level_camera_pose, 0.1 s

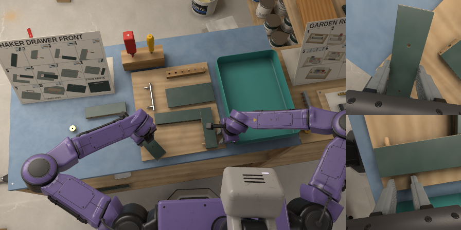R 200 1178 318, -14 99 -2, -15 0 99, 30. L -118 1134 302, 0 100 -1, 74 1 68, 49. Base. Camera 2066, 0 94 34, 100 0 0
R550795329486599498485500599030 L471784326500600499574501568049 B500500500

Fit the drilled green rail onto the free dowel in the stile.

L488783322500600499529501596039
